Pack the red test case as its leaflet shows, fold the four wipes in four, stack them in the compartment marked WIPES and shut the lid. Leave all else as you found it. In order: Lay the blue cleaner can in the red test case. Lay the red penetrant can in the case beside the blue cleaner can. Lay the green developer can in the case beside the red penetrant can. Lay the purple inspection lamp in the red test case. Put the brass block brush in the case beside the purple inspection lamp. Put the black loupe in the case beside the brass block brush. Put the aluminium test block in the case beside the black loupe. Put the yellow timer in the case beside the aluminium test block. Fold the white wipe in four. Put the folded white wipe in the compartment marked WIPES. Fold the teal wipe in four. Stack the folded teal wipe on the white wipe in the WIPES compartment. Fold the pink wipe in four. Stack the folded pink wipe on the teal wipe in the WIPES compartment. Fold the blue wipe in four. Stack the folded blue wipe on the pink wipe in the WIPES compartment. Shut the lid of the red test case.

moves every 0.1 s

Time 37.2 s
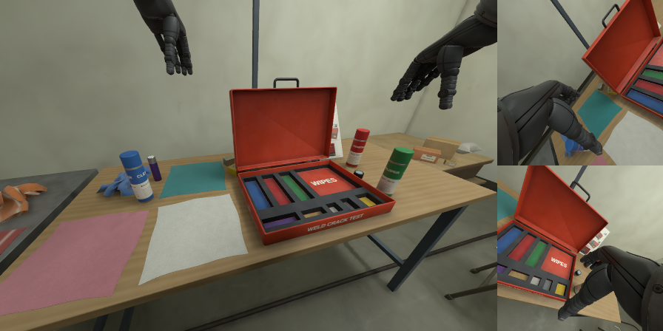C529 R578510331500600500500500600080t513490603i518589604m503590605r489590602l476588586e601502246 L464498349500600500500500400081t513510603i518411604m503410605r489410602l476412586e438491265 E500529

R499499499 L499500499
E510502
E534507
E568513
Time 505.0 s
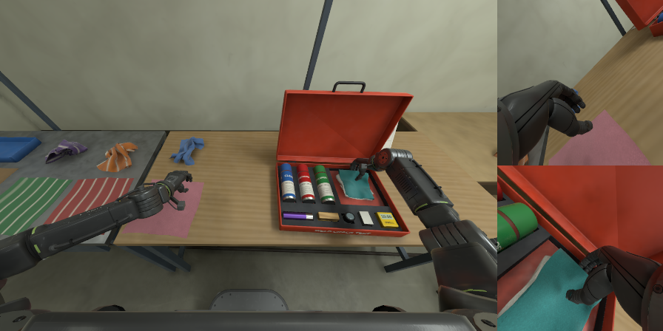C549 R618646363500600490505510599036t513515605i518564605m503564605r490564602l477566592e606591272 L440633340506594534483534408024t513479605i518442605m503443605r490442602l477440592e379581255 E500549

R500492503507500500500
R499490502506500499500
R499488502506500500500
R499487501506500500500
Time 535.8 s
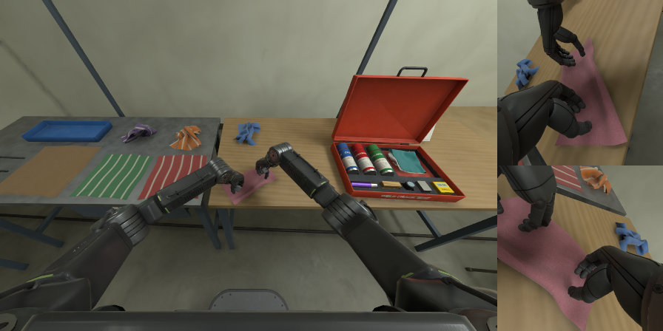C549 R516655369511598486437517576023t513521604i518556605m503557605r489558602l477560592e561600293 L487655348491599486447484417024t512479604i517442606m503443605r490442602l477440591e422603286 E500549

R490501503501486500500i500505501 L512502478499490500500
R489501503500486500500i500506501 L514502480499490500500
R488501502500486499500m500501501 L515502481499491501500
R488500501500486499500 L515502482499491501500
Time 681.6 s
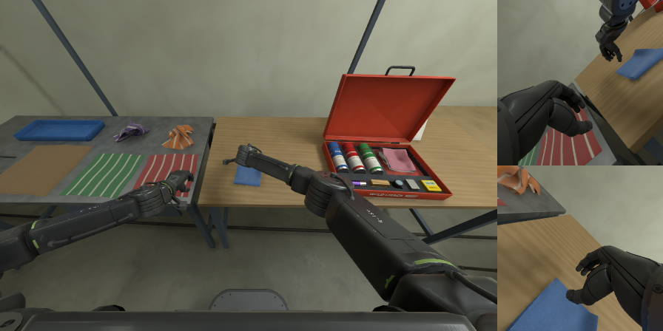C549 R493645383499599517497483599036t513515604i518563605m504564605r490564602l477566592e548587302 L443632340506594533483534407025t513479605i517442605m504442605r490442602l477440592e379578258 E500549

R520507479487509500500
R518509482488508499500
R514511486490506500500
R510514491493504500500
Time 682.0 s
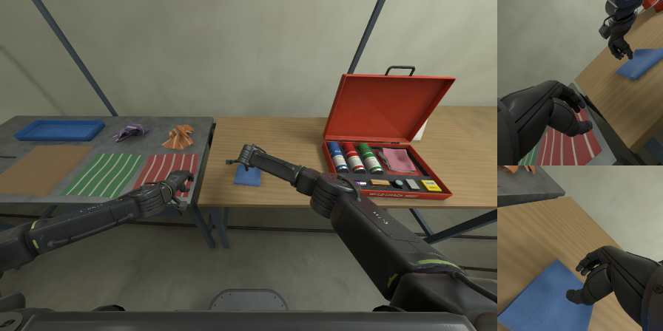C549 R498647378500600505505495600036t513515604i518563605m504564605r490564602l477566592e552589301 L443632340506594533483534407025t513479605i517442605m504442605r490442602l477440592e379578258 E500549

R507515494496503500500
R504515496
R502513497499501500500
R502512498
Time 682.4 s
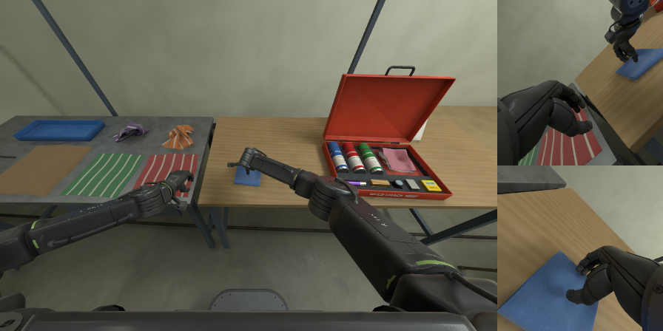C549 R499653376500600502508498600036t513515604i518563605m504564605r490564602l477566592e551590300 L443632340506594533483534407025t513479605i517442605m504442605r490442602l477440592e379578258 E500549

R501509499
R501507498
R501504496
R502502492
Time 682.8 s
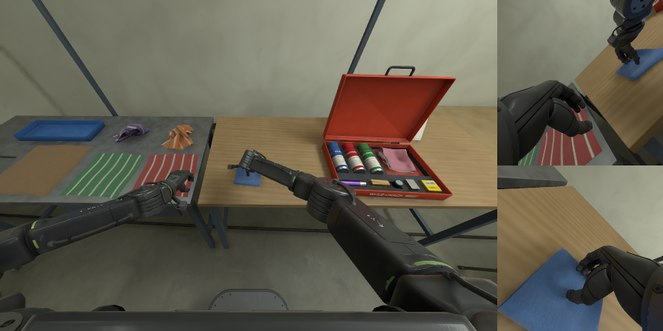C549 R499655376500600501508499600036t513515604i518564605m504564605r490564602l477566592e550591300 L443632340506594533483534407025t513479605i517442605m504442605r490442602l477440592e379578258 E500549

R502501488500499500500
R502501484500498500500m499500500e513502499
R502501481
R502501478499498500500m499499500
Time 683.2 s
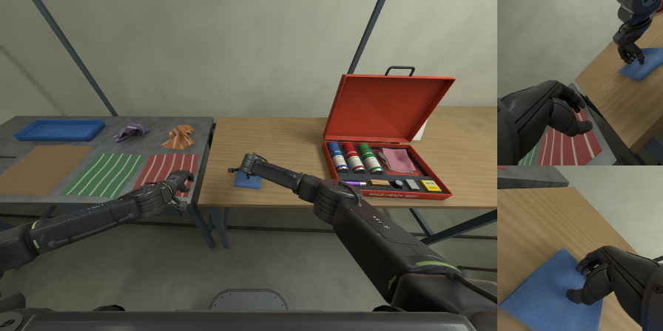C549 R500655371500600502506498600035t513516604i518564605m503564605r490564602l477566592e554592299 L443632340506594533483534407025t513479605i517442605m504442605r490442602l477440592e379578258 E500549

R502501477499498500500m500499500
R502501476499497500500t499498500
R503501476
R503501476500497500500i500500501
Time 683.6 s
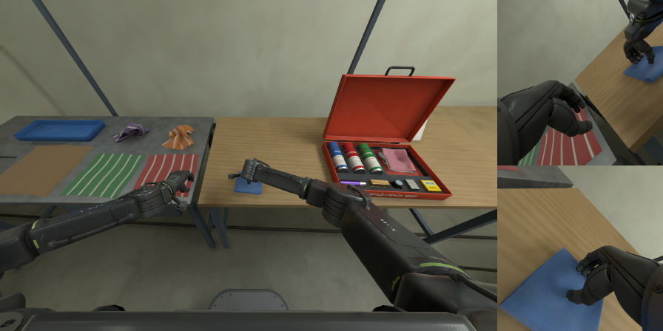C549 R500655364500600502503498600036t512515604i518564605m503564605r490564602l477566592e560594298 L443632340506594533483534407025t513479605i517442605m504442605r490442602l477440592e379578258 E500549

R503501475
R503501475500498500500
R502501475499497500500
R502501476t500499501
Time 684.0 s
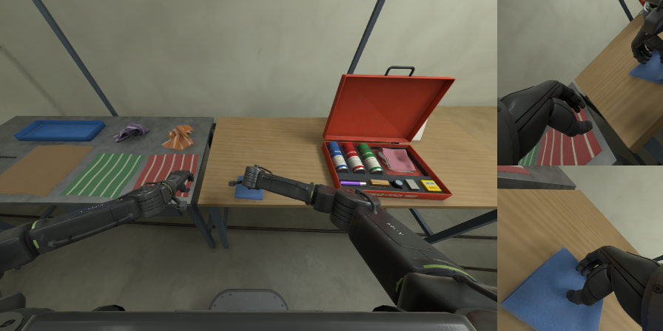C549 R500655357500600502500498600037t512515604i518565606m503564605r490564602l477566592e565596295 L443632340506594533483534407025t513479605i517442605m504442605r490442602l477440592e379578258 E500549

R502501476499497500500i500498500e513502496
R503501476i500498499e513502496
R502501477500498500500e511502496
R503501479499498500500i500498499
